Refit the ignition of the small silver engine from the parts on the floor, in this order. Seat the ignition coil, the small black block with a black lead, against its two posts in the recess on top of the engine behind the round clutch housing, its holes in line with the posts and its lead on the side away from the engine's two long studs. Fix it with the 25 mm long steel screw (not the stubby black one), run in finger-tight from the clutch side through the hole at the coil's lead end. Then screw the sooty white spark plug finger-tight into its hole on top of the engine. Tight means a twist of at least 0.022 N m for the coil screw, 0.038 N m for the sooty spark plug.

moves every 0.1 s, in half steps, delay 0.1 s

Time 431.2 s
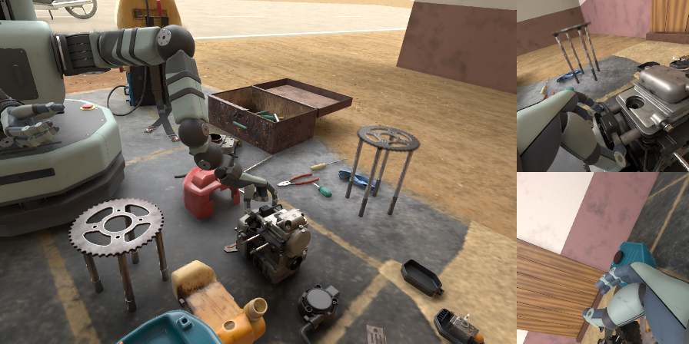C530 R412556383596471500511535407034t513516605i519563605m506562605r491534555e322587373 L510628416535584457422501438039t512496598i513427599m505462552r492464547e451535455

L502496496
L504496496
L504496494
hold
L502498496
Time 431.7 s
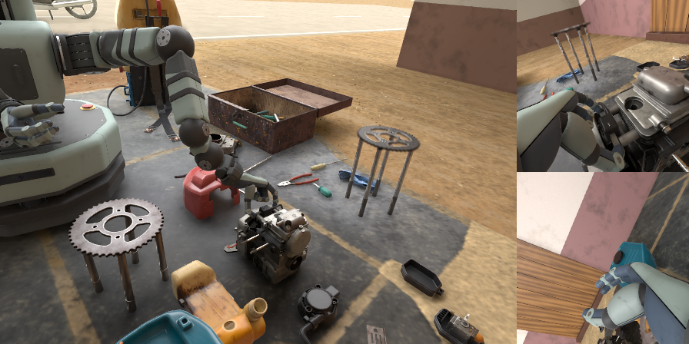C530 R412556383596471500511535407034t513516605i519563605m506562605r491534555e322587373 L510627416535584458422501437039t511496598i512427599m505462552r492464547e451535454

hold
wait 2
L504498494
hold
L504498494t505482499
L504498494
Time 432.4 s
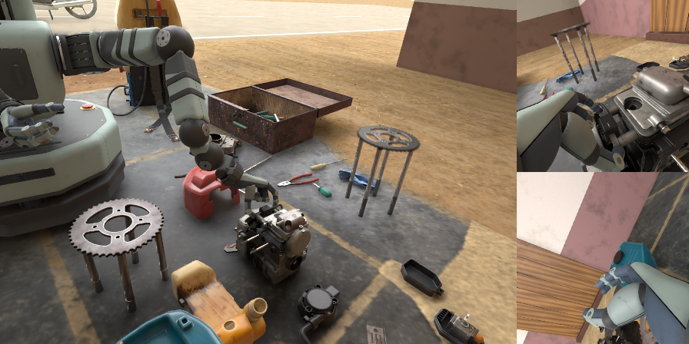C530 R412556383596471500511535407034t513516605i519563605m506562605r491534555e322587373 L511627415535584458422501437039t511496598i512427598m505462552r492464547e451536454

hold
hold
hold
hold
hold
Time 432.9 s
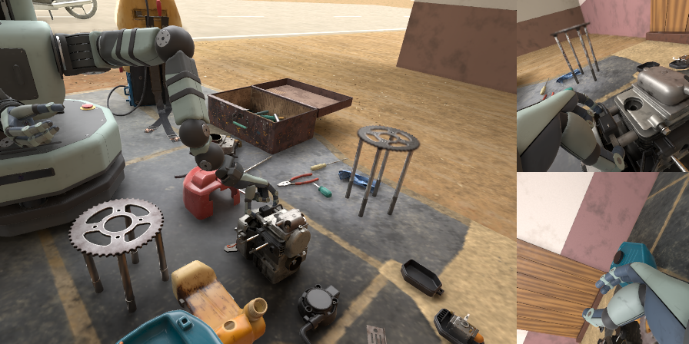C530 R412556383596471500511535407034t513516605i519563605m506562605r491534555e322587373 L511627415535584458422501437039t511496598i512428598m505462552r492464547e451536454

hold
hold
hold
Lt507481498i502515498
hold
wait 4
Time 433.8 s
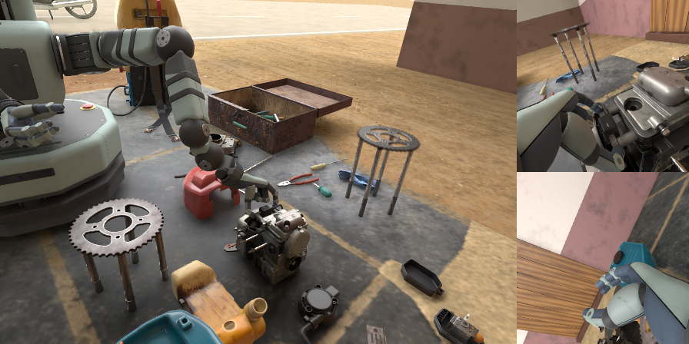C530 R412556383596471500511535407034t513516605i519563605m506562605r491534555e322587373 L511627415535584458422501438039t511496597i512427598m505462552r492464547e451536454

hold
hold
hold
hold
hold
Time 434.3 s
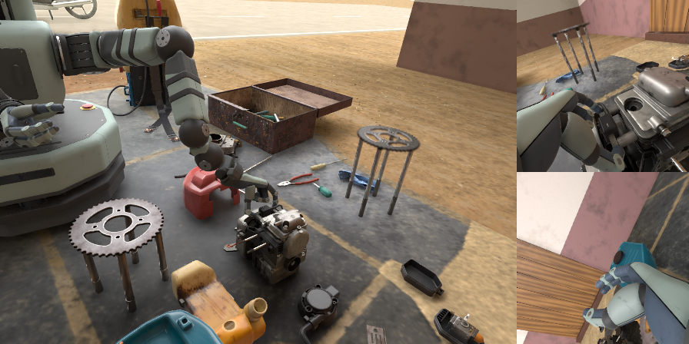C530 R412556383596471500511535407034t513516605i519563605m506562605r491534555e322587373 L510627415534584458422501438039t511496597i512428598m505462552r492464547e451535454

hold
hold
hold
hold
hold
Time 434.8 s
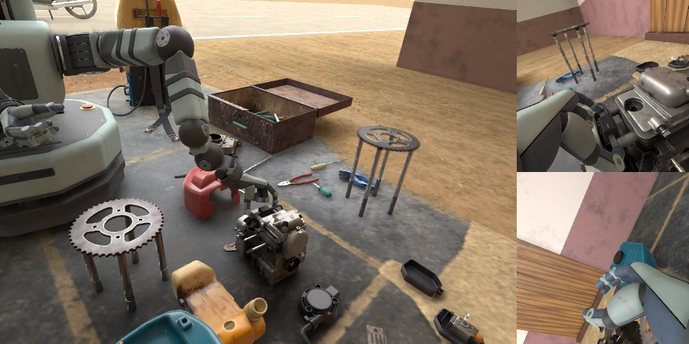C530 R412556383596471500511535407034t513516605i519563605m506562605r491534555e322587373 L510628415534584458422501438039t510497597i512428598m505462552r492464547e451535454

hold
Lt508481499i501514498
hold
hold
hold
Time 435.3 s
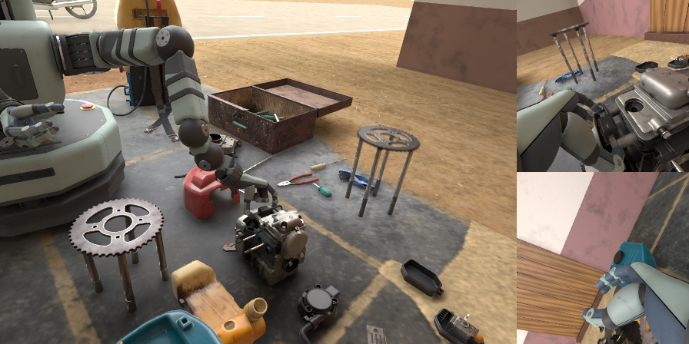C530 R412556383596471500511535407034t513516605i519563605m506562605r491534555e322587373 L510627415534584457421501438040t510497597i511428598m505462552r492464547e451535454

hold
hold
hold
Lt510480499
hold
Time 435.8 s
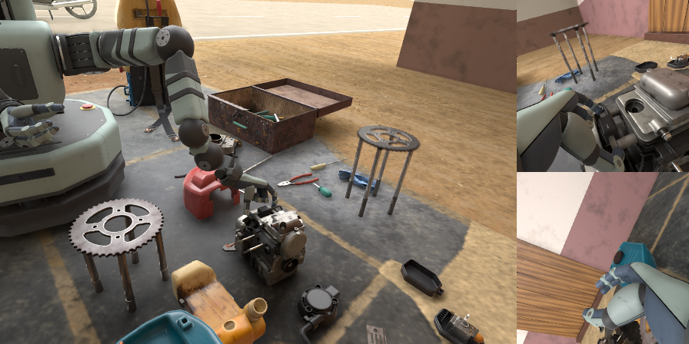C530 R412556383596471500511535407034t513516605i519563605m506562605r491534555e322587373 L510627415534584457421500438040t510498597i512429598m505462552r492464547e451535454

hold
hold
Li501512499
hold
hold
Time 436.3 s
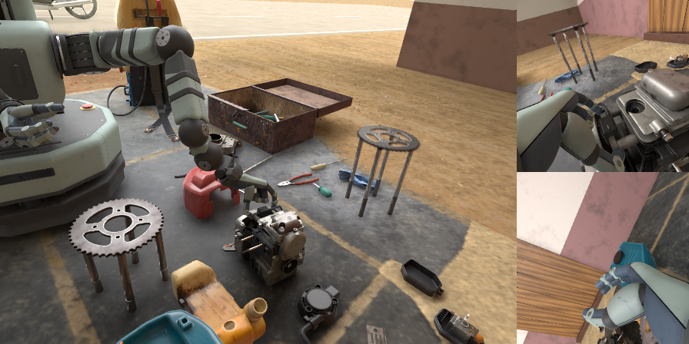C530 R412556383596471500511535407034t513516605i519563605m506562605r491534555e322587373 L510627414534584457421500439040t510499597i512430598m505462552r492464547e451535454

hold
hold
hold
hold
Lt511479499i501511498
